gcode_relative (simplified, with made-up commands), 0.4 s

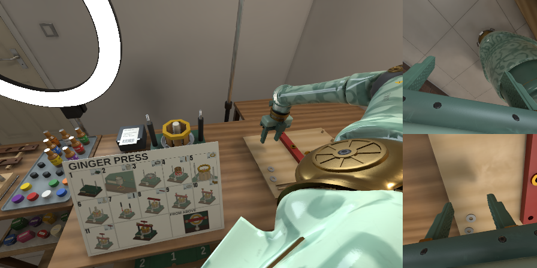R 272 -650 923, -1 0 -100, -54 -84 0, 56. L 154 336 781, -1 0 -100, 0 -100 0, 110. Base. Head -45 41. Camera 111 -60 1423, 53 -53 -66, -71 -71 0

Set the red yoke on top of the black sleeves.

T1 G91 G1 X-55.5 Y-77.8 Z-14.0 A-0.2 B-0.1 C-2.1 S56.3
